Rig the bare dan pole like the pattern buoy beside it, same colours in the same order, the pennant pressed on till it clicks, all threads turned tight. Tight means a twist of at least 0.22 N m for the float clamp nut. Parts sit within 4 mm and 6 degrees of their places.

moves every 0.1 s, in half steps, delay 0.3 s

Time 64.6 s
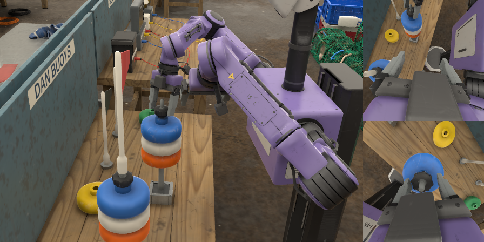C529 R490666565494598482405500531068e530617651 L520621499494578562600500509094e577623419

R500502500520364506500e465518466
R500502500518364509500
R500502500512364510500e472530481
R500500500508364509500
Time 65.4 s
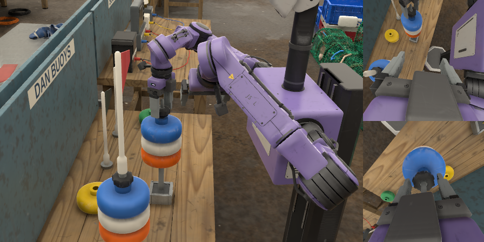C529 R490666565500600500469500405068e519626642 L520621499494578562600500509094e577623419

R502502500500364500500
R502502500500364500500
R500502500500364500500
R500500500500372500500
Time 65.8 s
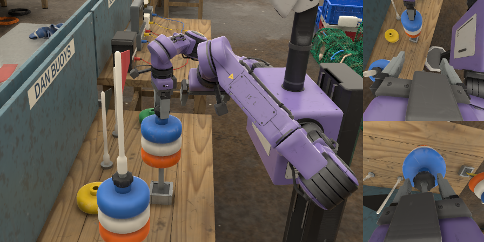C529 R490666565500600500549500413068e516635641 L520621499494578562600500509094e577623419

R500500500500410500500
hold
R500500500500488500500
hold
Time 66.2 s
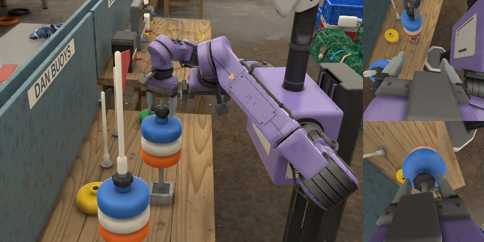C529 R490666565500600500597500474068e514641640 L520621499494578562600500509094e577623419

R500500500
R500500500500500500460
R500500500500502500460
R500500500500512500460
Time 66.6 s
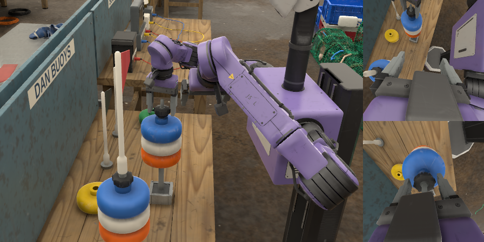C529 R490666565500600500597500476068e513642639 L520621499494578562600500509094e577623419

R500500500500548500490
R500500500500590500490
R500500500500620500490
R500500500500634500500e516452511
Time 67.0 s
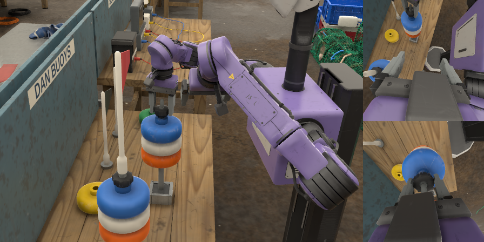C529 R490666565500600500592500462053e514641640 L520621499494578562600500509094e577623419

R498500500500636500500
R498500500500636500500
R498500500500636500500e519452504
R498500500500636500500
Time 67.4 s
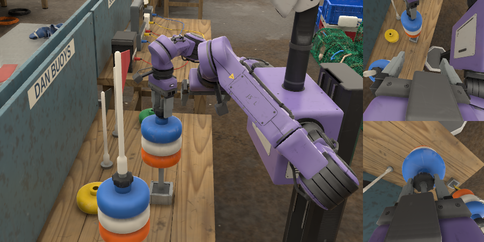C529 R490666565500600500537500407053e516632642 L520621499494578562600500509094e577623419

R498500500500636502500e518458500
R498500500500636502500
R500502500500636502500
R498502500500636502500e522456498
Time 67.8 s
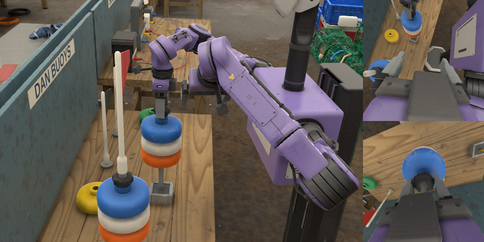C529 R490667565500600500465500406053e520624642 L520621499494578562600500509094e577623419

R498502502500636502500
R498500502500636500500
R498500502500638500500e526454489
R498502500500638502500
